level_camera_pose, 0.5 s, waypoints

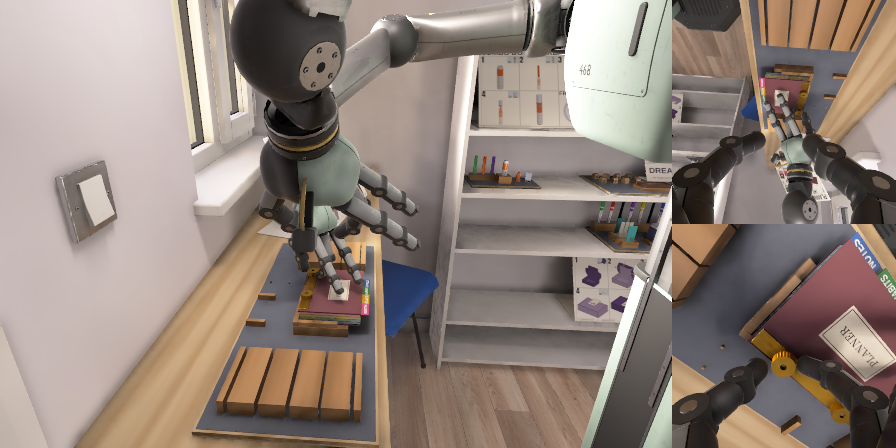R -46 381 694, 0 100 0, 70 0 -72, 23, tips 0 -22 145, 23 98 133, 0 18 146, -23 96 135. L -19 183 430, 6 82 57, -100 0 10, 30, tips 0 25 145, 23 -103 129, 0 -23 146, -23 -102 129. Base. Camera 455, 0 38 92, 100 0 0
R489595423500600500570500428023t500500500i500500500m500500500r500500500 L495546357506582557400500510030t500500500i500500500m500500500r500500500 B500500500

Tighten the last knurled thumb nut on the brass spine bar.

R489595423500600499598500520025i500504497m500503500r500506495
